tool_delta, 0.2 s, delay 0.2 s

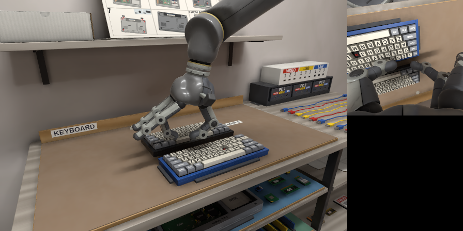R 18 265 541, -22 98 -4, -94 -22 -26, 31, tips 0 -31 156, 30 125 157, 0 23 160, -30 122 160. Base. Camera 352, -1 35 94, 100 2 0

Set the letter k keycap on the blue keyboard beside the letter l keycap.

R437548521470502569490t500507502i500501499m500496500r500503497 B500500500
